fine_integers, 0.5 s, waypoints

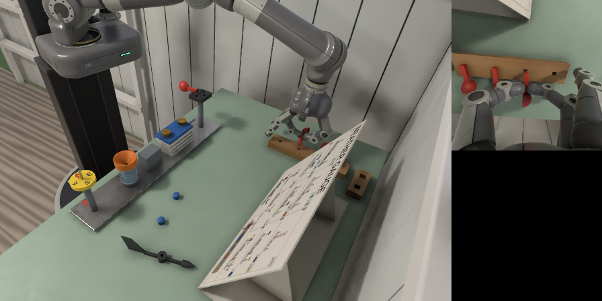R 714 365 54, 0 0 -100, -95 -30 0, 3, tips 0 -15 157, 30 99 175, 0 11 159, -30 103 174. Base. Camera 1083 -321 665, -53 51 -68, 67 74 4
71438,36550,5439,-25299,18603,78,309,0,-1520,15746,3034,9860,17502,0,1120,15890,-3034,10279,17354,0,0,0

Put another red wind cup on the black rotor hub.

67644,34058,9964,-30337,8783,719,0,0,-684,15332,3034,9544,17577,0,-66,15223,-3034,10782,17009,-26,2,1
